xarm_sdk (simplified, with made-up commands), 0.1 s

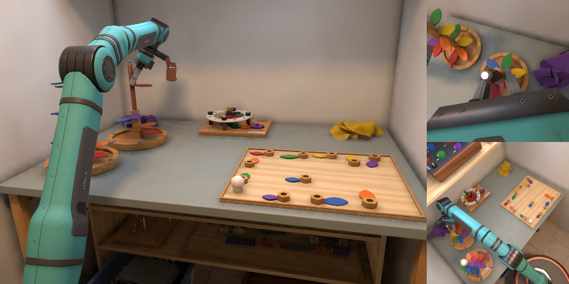R 864 123 259, -25 46 -85, 88 47 0, 32. Base. Camera -456 -512 456, 93 21 -31, 21 -98 -4
arm.set_servo_cartesian([864.5, 122.7, 259.3, -179.8, -31.6, 117.7])
arm.set_gripper_position(247)
base.move(0.0, 0.0, 0.0)

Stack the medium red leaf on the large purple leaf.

arm.set_servo_cartesian([865.4, 121.0, 192.9, -179.7, -39.7, 117.7])
arm.set_gripper_position(229)
base.move(-0.1, -0.1, 0.0)
